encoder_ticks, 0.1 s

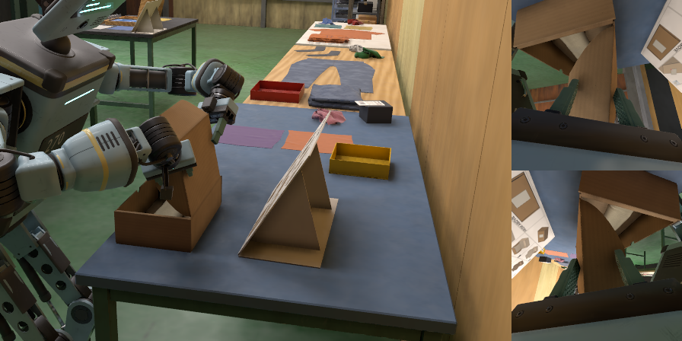R joints 103 62 -73 109 127 -66 -78, 458 -174 184, -8 77 -64, -90 -32 -28, 58. L joints 101 48 -69 106 120 -66 -70, 467 93 189, -13 -76 -63, 88 -39 28, 57. Torso joints 418. Base. Camera 813 -1401 662, -13 93 -34, 99 15 3
3220,2753,1216,3289,3488,1302,1166,58,3197,2597,1261,3253,3413,1296,1252,57,418,0,0,2048

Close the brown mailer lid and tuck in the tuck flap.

3207,2777,1221,3333,3460,1340,1154,57,3185,2619,1265,3298,3380,1332,1245,57,417,0,0,2048
